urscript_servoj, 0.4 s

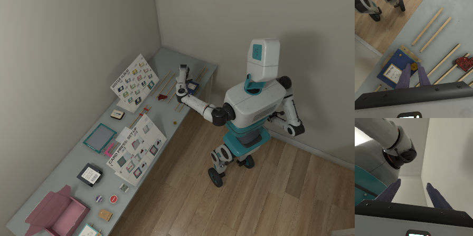R joints -57 -5 12 107 -8 108 -133, 117 -241 250, 41 18 89, 60 -79 -12, 90. L joints 79 20 -88 54 -97 82 -155, 597 175 50, 0 -1 -100, 17 99 -1, 23. Torso joints 387. Base. Camera -451 726 1487, 49 -21 -85, -48 -88 -6
servoj([-0.9903, -0.0861, 0.2153, 1.8636, -0.1388, 1.8791, -2.3217]) # right
rq_move(76) # right
servoj([1.3706, 0.3486, -1.5369, 0.9449, -1.6969, 1.4308, -2.7134]) # left
rq_move(210) # left
set_torso([0.387])
set_base([0.000, 0.000, 0.0000])

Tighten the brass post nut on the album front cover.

servoj([1.3709, 0.3462, -1.5361, 0.9401, -1.6975, 1.4310, -2.7074]) # left
rq_move(181) # left
set_base([0.000, 0.000, -0.0001])
